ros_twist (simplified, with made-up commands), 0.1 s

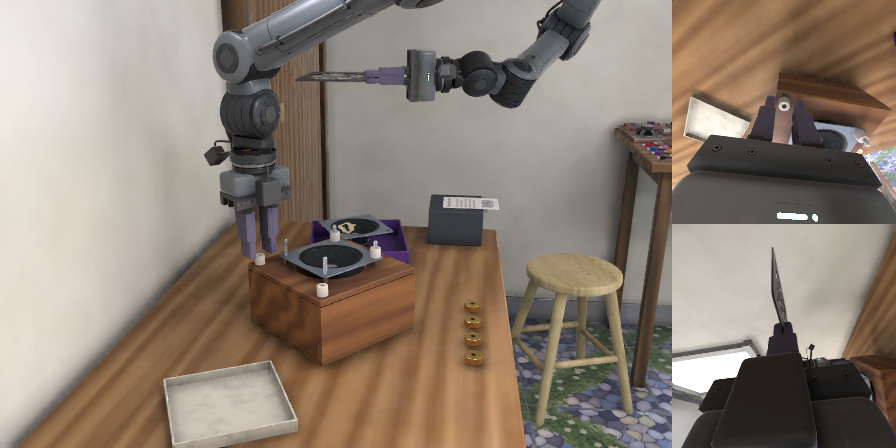R 505 -100 345, 95 32 0, 0 0 -100, 1. L 596 296 133, 0 0 -100, -59 -81 0, 26. Base. Camera 219 1211 508, 25 -91 -33, -97 -26 -2

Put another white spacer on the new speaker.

right_twist: {linear: {x: 0.000, y: 0.000, z: 0.000}, angular: {x: 0.00, y: 0.00, z: 0.00}}
right_gripper: {position: 0.000}
left_twist: {linear: {x: 0.000, y: 0.000, z: -0.028}, angular: {x: 0.00, y: 0.00, z: 0.00}}
left_gripper: {position: 0.000}
cmd_vel: {linear: {x: 0.000, y: 0.000}, angular: {z: 0.00}}
